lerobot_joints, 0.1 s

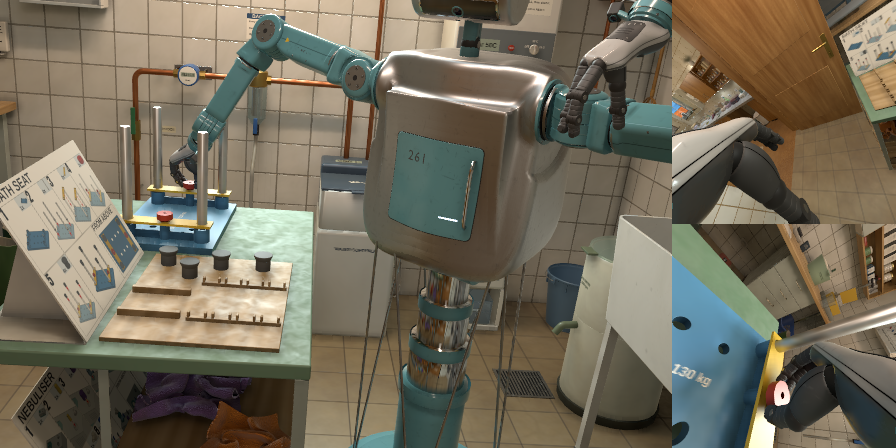R joints 16 107 -77 88 50 -37 99, 124 -772 83, -35 -9 -93, 23 -97 1, 31, tips 15 23 124, 21 69 125, 4 68 125. L joints 88 77 -27 118 99 -107 27, 355 360 474, 1 0 -100, -97 26 -1, 96, tips 15 12 123, 21 -106 124, 4 -106 125. Torso joints 355. Base. Camera 1266 641 610, -75 -58 -33, -63 77 8
{"right_j1.pos": 15.7, "right_j2.pos": 107.5, "right_j3.pos": -76.9, "right_j4.pos": 87.6, "right_j5.pos": 50.5, "right_j6.pos": -36.9, "right_j7.pos": 98.6, "right_grip.pos": 32, "right_thumb_x.pos": 15.1, "right_thumb_y.pos": 22.9, "right_thumb_z.pos": 124.1, "right_index_x.pos": 21.1, "right_index_y.pos": 68.9, "right_index_z.pos": 125.2, "right_middle_x.pos": 4.2, "right_middle_y.pos": 68.2, "right_middle_z.pos": 125.1, "left_j1.pos": 88.3, "left_j2.pos": 76.6, "left_j3.pos": -27.2, "left_j4.pos": 117.7, "left_j5.pos": 98.7, "left_j6.pos": -106.7, "left_j7.pos": 26.7, "left_grip.pos": 100, "left_thumb_x.pos": 15.2, "left_thumb_y.pos": 12.0, "left_thumb_z.pos": 123.1, "left_index_x.pos": 21.2, "left_index_y.pos": -105.7, "left_index_z.pos": 124.2, "left_middle_x.pos": 4.1, "left_middle_y.pos": -106.2, "left_middle_z.pos": 125.3, "t1.pos": 355.4, "forward.pos": 0.0, "left.pos": 0.0, "turn_left.pos": 0.0}

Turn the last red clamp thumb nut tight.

{"right_j1.pos": 18.8, "right_j2.pos": 106.5, "right_j3.pos": -76.8, "right_j4.pos": 82.8, "right_j5.pos": 67.5, "right_j6.pos": -41.2, "right_j7.pos": 107.9, "right_grip.pos": 16, "right_thumb_x.pos": 16.9, "right_thumb_y.pos": 39.0, "right_thumb_z.pos": 120.5, "right_index_x.pos": 21.2, "right_index_y.pos": 59.9, "right_index_z.pos": 123.1, "right_middle_x.pos": 4.3, "right_middle_y.pos": 63.3, "right_middle_z.pos": 123.8, "left_j1.pos": 88.3, "left_j2.pos": 76.5, "left_j3.pos": -27.2, "left_j4.pos": 117.7, "left_j5.pos": 98.7, "left_j6.pos": -106.7, "left_j7.pos": 26.7, "left_grip.pos": 100, "left_thumb_x.pos": 15.2, "left_thumb_y.pos": 12.0, "left_thumb_z.pos": 123.1, "left_index_x.pos": 21.2, "left_index_y.pos": -105.7, "left_index_z.pos": 124.2, "left_middle_x.pos": 4.1, "left_middle_y.pos": -106.2, "left_middle_z.pos": 125.3, "t1.pos": 355.5, "forward.pos": 0.0, "left.pos": 0.0, "turn_left.pos": 0.0}
